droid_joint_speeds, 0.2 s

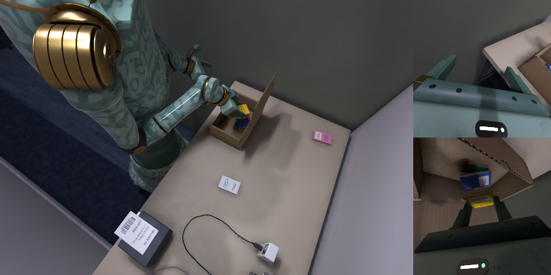R joints -3 0 -31 111 3 -79 46, 416 -66 106, 66 9 -74, -14 99 -1, 49. L joints -8 31 -52 114 -28 -78 -73, 336 183 71, 84 15 -53, 18 -98 1, 110. Torso joints 445. Base. Camera 227 -551 765, 5 49 -87, 99 -10 1

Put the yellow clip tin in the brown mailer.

[0.05, 0.03, 0.00, -0.17, -0.04, 0.16, 0.01, 0.64, 0.00, 0.00, 0.00, 0.00, 0.00, 0.00, 0.00, 0.00, 0.000, 0.000, 0.000, 0.00]
